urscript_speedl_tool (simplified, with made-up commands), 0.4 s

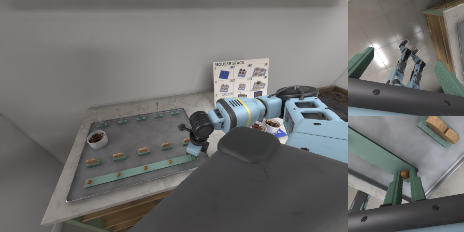R 94 512 297, 0 100 1, 48 -1 88, 15. L -396 203 -125, 0 100 -1, 36 1 93, 110. Base. Head -39 42. Camera 538, 0 67 74, 100 0 0

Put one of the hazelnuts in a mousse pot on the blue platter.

right: speedl(in_tool([-0.017, 0.036, -0.080, 0.00, 0.00, 0.00]), a=5)
right: rq_move(230)
left: speedl(in_tool([0.000, 0.000, 0.000, 0.00, 0.00, 0.00]), a=5)
left: rq_move(0)
set_base([0.000, 0.000, 0.000])
set_head([0.00, 0.00])
